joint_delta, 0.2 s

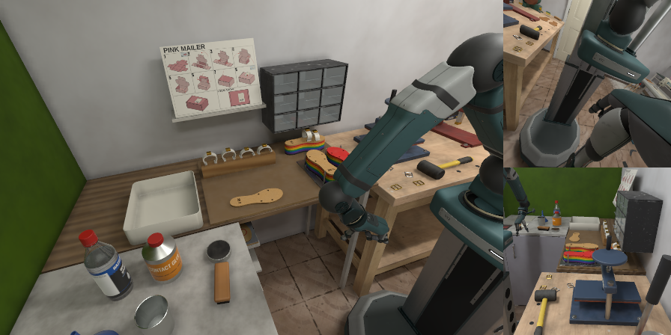R joints 8 32 113 73 -160, 374 -68 1011, -9 -20 -98, -92 40 0, 69, tips 15 -11 123, 15 104 124, 6 43 74. Torso joints 731. Base. Camera 776 317 1581, -17 -82 -54, -97 25 -6

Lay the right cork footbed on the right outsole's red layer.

R500505493503500500t500500501i500500500m500500500 B508500491
